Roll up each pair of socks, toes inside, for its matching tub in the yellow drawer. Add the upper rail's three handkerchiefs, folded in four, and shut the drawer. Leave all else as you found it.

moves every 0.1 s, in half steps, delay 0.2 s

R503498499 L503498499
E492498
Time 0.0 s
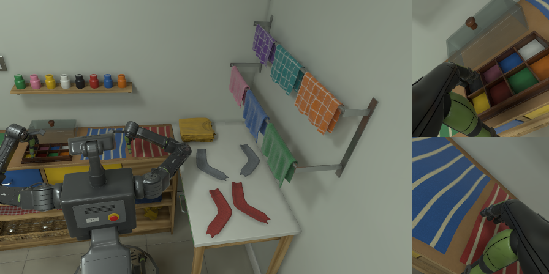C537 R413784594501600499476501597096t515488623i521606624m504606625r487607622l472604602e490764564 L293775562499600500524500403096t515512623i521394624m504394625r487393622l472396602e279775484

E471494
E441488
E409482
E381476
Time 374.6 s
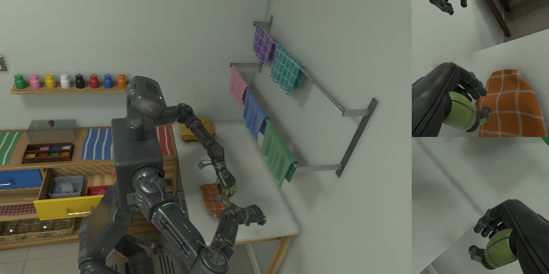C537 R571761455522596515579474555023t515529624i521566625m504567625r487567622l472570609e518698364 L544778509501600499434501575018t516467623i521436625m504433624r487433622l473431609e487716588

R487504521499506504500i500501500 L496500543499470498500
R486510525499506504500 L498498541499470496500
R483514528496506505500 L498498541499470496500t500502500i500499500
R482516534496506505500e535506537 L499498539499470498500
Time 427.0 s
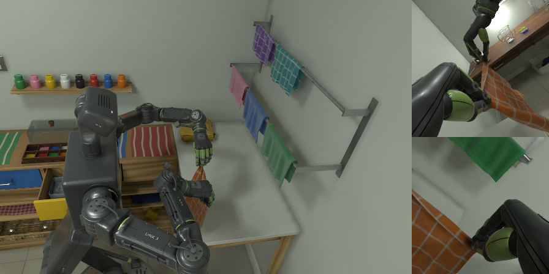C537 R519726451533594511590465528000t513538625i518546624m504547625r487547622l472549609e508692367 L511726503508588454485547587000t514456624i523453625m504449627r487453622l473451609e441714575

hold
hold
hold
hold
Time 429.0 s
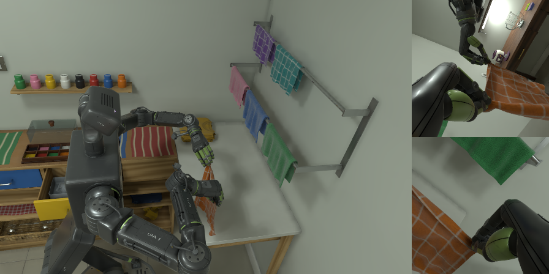C537 R529728455533594511589465531000t513538625i518546624m504547625r487547622l472549609e507694366 L519728506554571455510547588000t514456624i523453625m504449627r487453622l473451609e431721577

R514502502 L510506501504502470500
R514502502 L512506501504502470500
R515502500 L512506501504502470500
R515502500 L513506499504502470500
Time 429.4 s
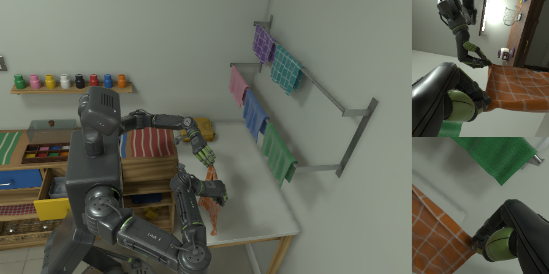C537 R532729455533594511589465531000t513538625i518546624m504547625r487547622l472549609e507695366 L522729507568559456522541588000t514456624i523453625m504449627r487453622l473451609e429725576

R515500498 L513504497504502470500
R515500498 L513504497504504470500e504522486
R515502498 L511506497503504472500
R514502495e498494493 L511506497505504472500
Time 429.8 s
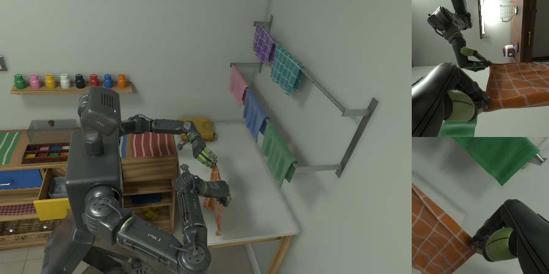C537 R536730456533594511589465531000t513538625i518546624m504547625r487547622l472549609e507696366 L526730507579543456532533589000t514456624i523453625m504449627r487453622l473451609e429731573

R514502495 L513506497506504470500
R514500495500500500500 L513504497506504470500
R512500495 L512506495505504474500
R510500494 L511502497504504476500
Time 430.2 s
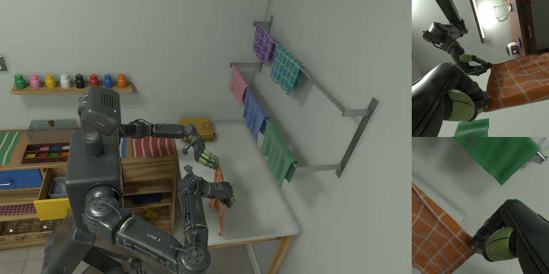C537 R540731455533594511589465531000t513538625i518546624m504547625r487547622l472549609e507695365 L529731507585526454541522588000t514456624i523453625m504449627r487453622l473451609e430737569

R507500496 L507502498503502480500
R505498497 L505500497502502486500
hold
R498498499
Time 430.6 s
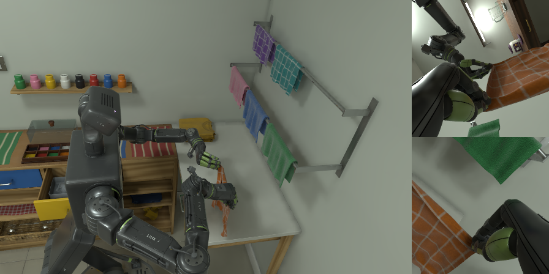C537 R542731454532594511589466531000t513538625i518546624m504547625r487547622l472549609e506695364 L532732506587512452547512588000t514456624i523453625m504449627r487453622l473451609e431741565

L498498499
hold
R498498499
hold
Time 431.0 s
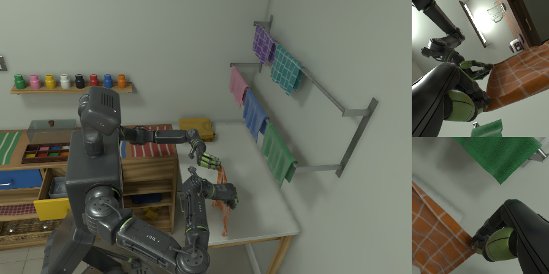C537 R543731454533594511589466531000t513538625i518546624m504547625r487547622l472549609e506695364 L532732506587510452547510587000t514456624i523453625m504449627r487453622l473451609e432742564

hold
hold
hold
hold
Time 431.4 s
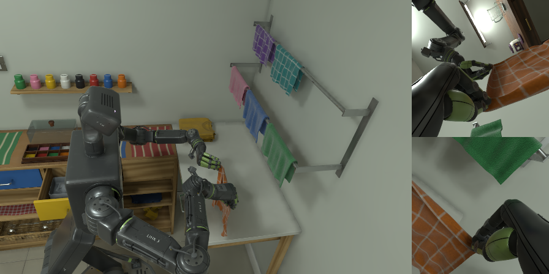C537 R543731454533594511589466531000t513538625i518546624m504547625r487547622l472549609e506695364 L532732506587510452547510587000t514456624i523453625m504449627r487453622l473451609e432742564

hold
hold
hold
hold
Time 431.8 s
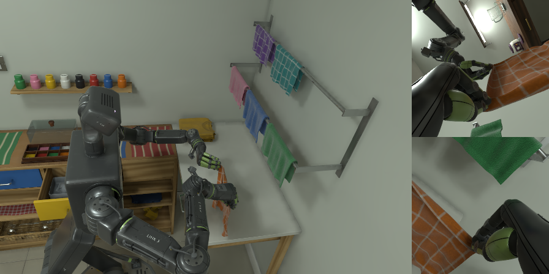C537 R543731454533594511589466531000t513538625i518546624m504547625r487547622l472549609e506695364 L532732506587510452547510587000t514456624i523453625m504449627r487453622l473451609e432742564

hold
hold
hold
hold
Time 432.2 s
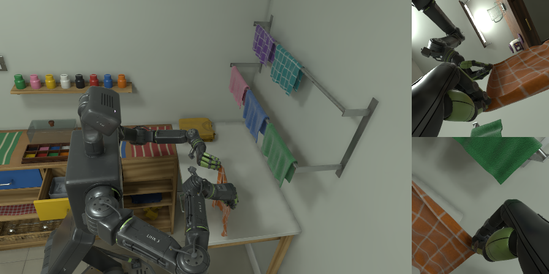C537 R543731454533594511589466531000t513538625i518546624m504547625r487547622l472549609e506695364 L532732506587510452547510587000t514456624i523453625m504449627r487453622l473451609e432742564

hold
R485498500499500504500 L485498500501498504500
R472498503498500506500 L472496503499498510500
R457496507498502508500 L455494507497496518500
R446498511497502512500 L444494508496496522500e454472534
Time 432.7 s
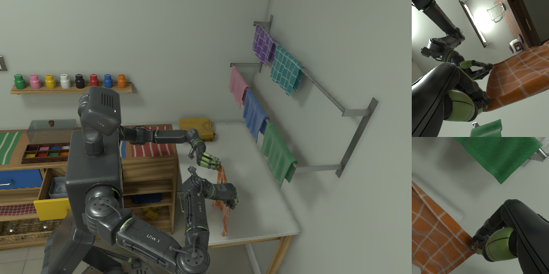C537 R542731454531594511589467531000t513538625i518546624m504547625r487547622l472549609e506695364 L532732506587511452547511588000t514456624i523453625m504449627r487453622l473451609e431742565

R441500512495502513500 L442496510496496524500e449466536
R443502512495502511500 L442496510495494526500
R446502511495502511500 L442496510496494530500
R446502511496502514500 L444496508496494530500
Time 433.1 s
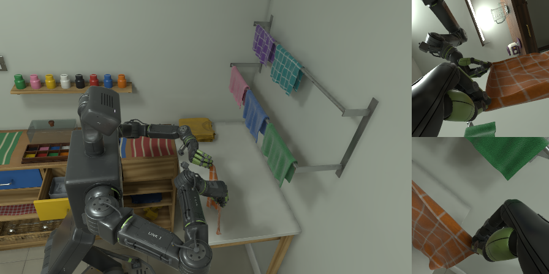C537 R531731457524597508592474530000t513538625i518546624m504547625r487547622l472549609e508694369 L521732508586524454542520589000t514456624i523453625m504449627r487453622l473451609e421736572

R448504509496502514500e512492534 L448496509498494531500
R448506509495502511500e510492534 L450498510498494531500e480470511
R450510510496500509500 L450504508498494531500e463450522
R452518510497500512500 L450514508498494531500e463436523
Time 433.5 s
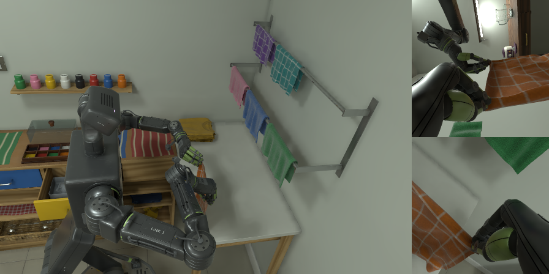C537 R519732459515599505594484530000t513538625i518546624m504547625r487547622l472549609e511693376 L509732511580542458531530590000t514455624i523453625m504449627r487453622l473451609e410727578

R454524511497500512500 L456518511501494529500
R461532508497500510500 L463528509500494531500
R471534507498500508500 L472532505500494531500
R483536504498500506500 L483534502500494531500
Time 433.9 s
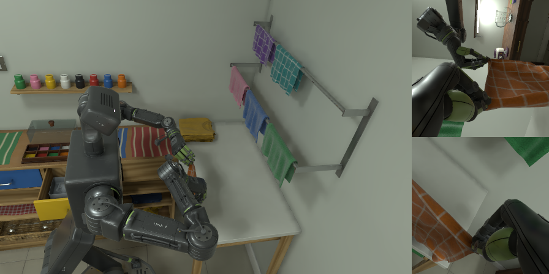C537 R509736462507600502595492530000t513538625i518546624m504547626r487547622l472549609e513694383 L498736513571559461519536591000t514455624i523453625m504449627r487453622l473451609e403715582

R494538500498500506500 L496534499500494531500
R504538499498500506500 L507534498500494531500
R513540499 L515538500500494531500
R518544501499498502500 L520542501501492529500
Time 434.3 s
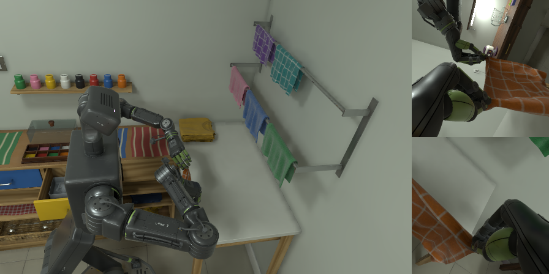C537 R504745463502600501595498530000t513538625i518546624m504547626r487547622l472549609e513700386 L494744514556575464506540592000t514455624i523453625m504449628r487453622l473451609e403714583

R524546502499500504500 L526544503499492527500
R530544504e496518493 L532542504500494523500
R538540506499500502500e496514491 L538538504501494519500
R542536507e498510493 L544534505502494515500
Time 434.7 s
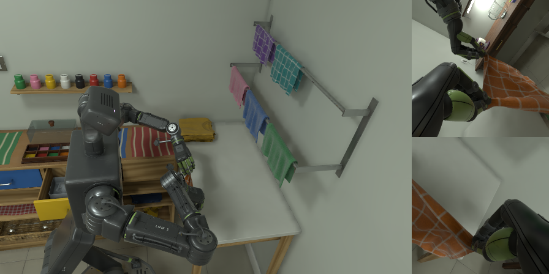C537 R508755464499600500595501530000t513538625i518546624m504547626r487547622l472549609e512705385 L498754515540585467492540591000t514455623i523453625m504449628r487453622l473451609e410720581

R544532507 L546532508501494511500
R546530508500500500500 L546530508501496511500
R547528508501500502500 L547526508501496511500
R547530508501500502500 L548528506502494509500
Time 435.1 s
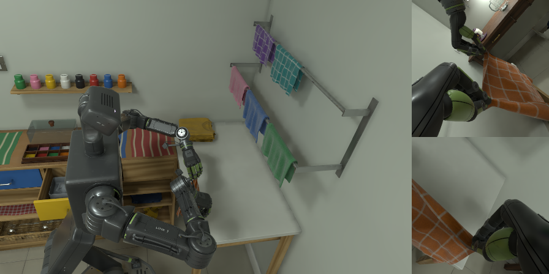C537 R517763466498600499595502530000t513538625i518546624m504547626r487547622l472549609e512708384 L507763517530590469483538591000t514455623i523453625m504449628r487453622l473451609e420726577

R546530506 L546532506502494509500
R544532505499500502500 L544532505501494511500e549508478
R544534507 L544532507501494511500
R541534509499500502500e501508519 L544532507503494511500
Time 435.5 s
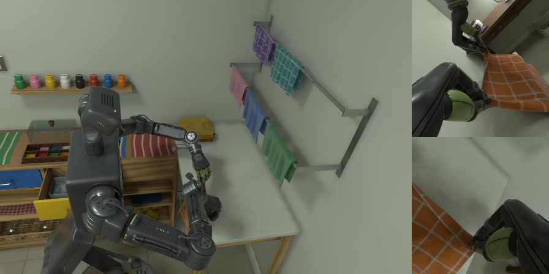C537 R528770468496600499595504530000t513538625i518546624m504547626r487547622l472549609e511711384 L518770519524592470477536591000t514454623i523453625m504449628r487453622l473451609e431731572

R542534507499500502500 L544534507503492511500
R544534507499500502500 L544534507504492509500
R542536507499500502500 L544534507504492509500
R544534507499500502500 L544534507504492509500
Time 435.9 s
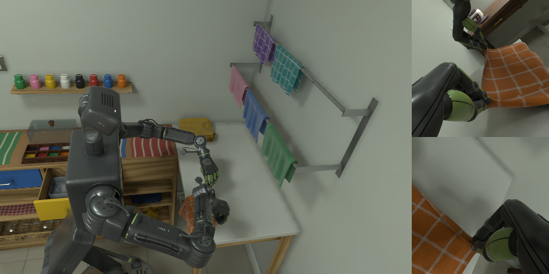C537 R538778470494600498595506530000t514538625i518546624m504547626r487547622l472549609e511713388 L528778521517594472470532590000t514454623i523453625m504449628r487453622l473451609e442732567

R544532507499500504500 L542534507504492509500
R544532507 L542532507504492507500
R540528506499500502500 L542528507505494503500
R536524505 L536524505506494502500
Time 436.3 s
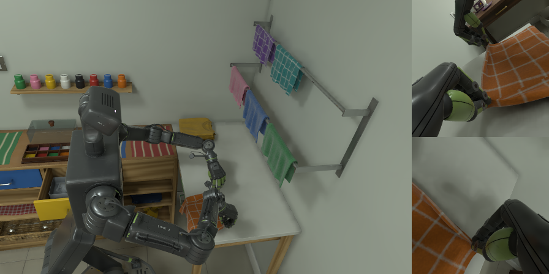C537 R547787472491600497595509530000t514538625i518547624m504547626r487547622l472549609e511716393 L537786523511596475462528588000t514454623i523453625m504449628r487453622l473451609e452733558

R530518504e499506527 L528516503
R518512503500500500500e501500521 L518510503504498499500
R508504500 L508504500
hold
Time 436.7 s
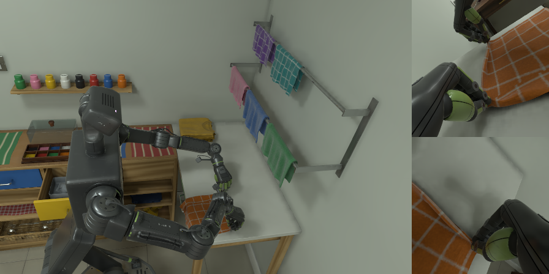C537 R556793474490599497595511530000t514538625i518547624m504547626r487547622l472549609e511719399 L546792525510597477458525587000t514454623i523453625m504449628r487453622l473451609e462732549

hold
L496496499
L496496499500498500500
hold
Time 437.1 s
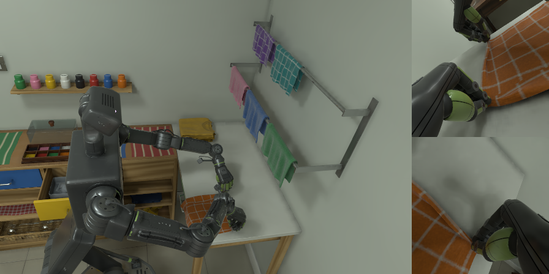C537 R557793474490599497595511530000t514538625i518547624m504547626r487547622l472549609e511718400 L547793525511597479458524588000t514454623i523453625m504449628r487453622l473451609e464732547

hold
hold
hold
hold
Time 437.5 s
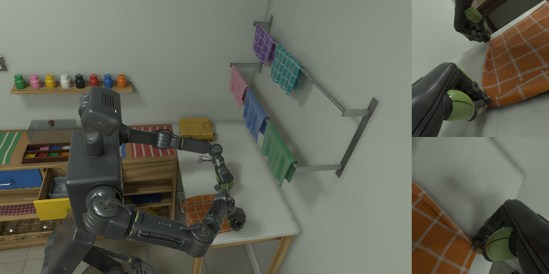C537 R557794474490599497595511530000t514538625i518547624m504547626r487547622l472549609e511718400 L547793525511597479457524587000t514454623i523453625m504449628r487453622l473451609e464732548

hold
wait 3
Rt504523491i502490496m500494497r500501500l500501500 Lt503483493l500499500
Rt503514495i502496498m500500498r500504500l500504500 Lt502492497i497504498m500504496r500496500l499496500
Rt501503498i501508501m500506499r500508500l501506500 Lt501504500i498495500m500497497r500492500l500494500
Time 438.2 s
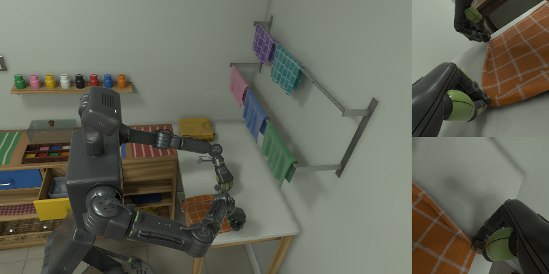C537 R557794474490599497595511530000t514538625i518547624m504548626r487547622l472549609e511718400 L547793525511597479457524587000t514454623i523453625m504449628r487453622l473451609e464732548

Rt501498500i500510502m501508500r500508500l500507500 Lt501508501i499494500m500495498r500492500l500493500
Rt501498500i500506500m500507500r500506500l500506500 Lt502508501i500491501m501496498r500494500l500495500
Ri500505500 Lt503505501i500491501l500496500
Ri500505500m500501500l500502500 Lt501502500i499496500m500499500
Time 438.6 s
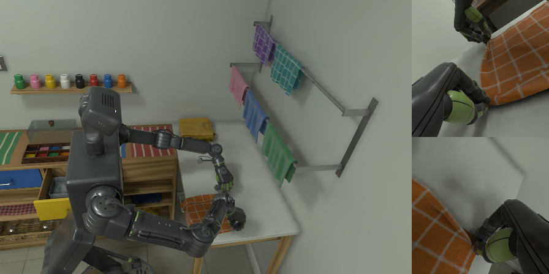C537 R557794474490599497595511530000t514538624i521551626m504554625r487555621l473556609e511718400 L547793525511597479457524587000t513460624i522449625m504445625r487445622l473444609e464732548

Ri500504500
Rt500496500i501506500m500504500r500505500l500505500 Lt500504500i500497500m500496501r500495500l500495500
R498496499 Li500496500m500496500
Ri500504500 Lt500503500
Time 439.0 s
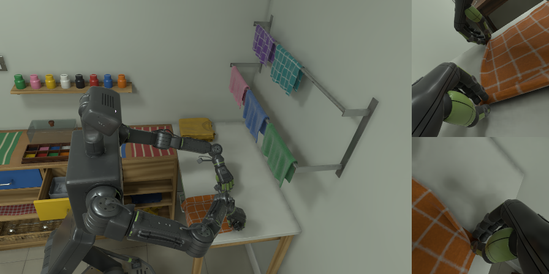C537 R557794474490599497595511530004t515537624i521556625m504557625r487557621l473559609e511718400 L547793525511597479457524587005t515463624i521443625m504443625r487443622l473441609e464732548

Lr500499500
R501496498t500495500i500505500m500505500r500504500l500505500 L498494499t500504500i500495500m500496500r500496500l500495500
R502494499m500504500r500504500 L499492502m500496500
R506482500t500494500i500505500m500505500r500506500l500505500 L505480505t500506500i500494500m500495500r500494500l500494500
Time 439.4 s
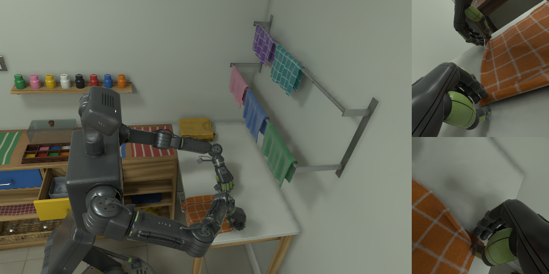C537 R557793474490599497595511530013t515533624i521561625m504561625r487561621l473563609e511718400 L547793525511597479457524587013t515467624i521440625m504439625r487439622l473437609e464732548

R508462502i500503500m500503500l500503500 L510462511
R506448500t500497500i500503500m500503500r500503500l500503500 L506448516500496500500t500504500i500497500m500497500r500497500l500497500
R499444498501500498500 L494446521502490501500t500502500
R489452495501500496500t500498500m500502500r500501500 L484452521501482502500i500499500m500498500r500499500e462490552
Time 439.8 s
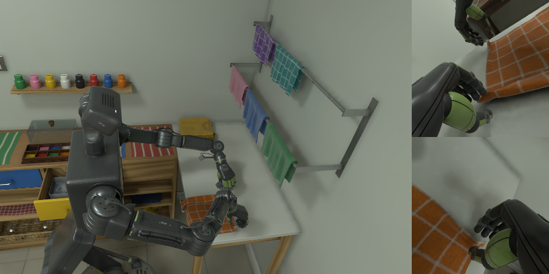C537 R559788474490599497595511530025t515527624i521567625m504567625r487568621l472569609e511717400 L549787527511597479457524587025t515473624i521433625m504434625r487432622l473430609e465729548

R483464494501500496500i500501500 L480466513501474502500i500499500e453494552
R481476493503500497500 L480476507501470502500
R481482493503500497500 L479482501501470502500
R480488491501502496500r500501500l500501500 L478486498501470504500t500501500
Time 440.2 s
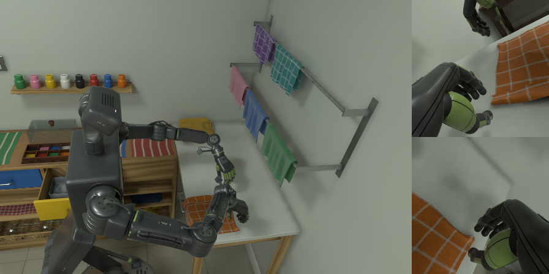C537 R557779474492600497595508530028t514525624i521568625m504569625r487569621l472571609e512712396 L546779532512598482444522580028t515474624i521432625m504431625r487431622l473429609e457727558

R479490493502502494500 L478488496501470504500
R477492492 L478490496501470502500
R477492492501500496500 L476492496501470502500
R477492492501500496500e501492490 L474492495501472502500
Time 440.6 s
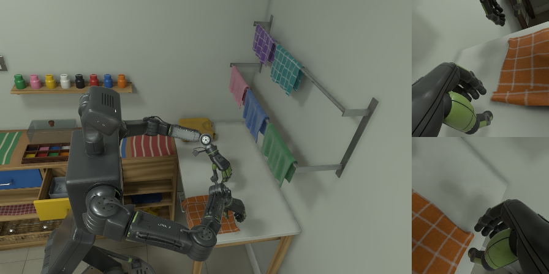C537 R553777472496600499596504529029t514525624i521569625m504569625r487570622l472571609e512711392 L542777532513598486426519565029t515475624i521431625m504431625r487431622l473429609e447726567

R475494492501500496500 L475492493501472504500
R475494492502500494500 L475492493501470504500
R475496492 L475494493501470504500
R476494490503500497500 L473496491501470504500
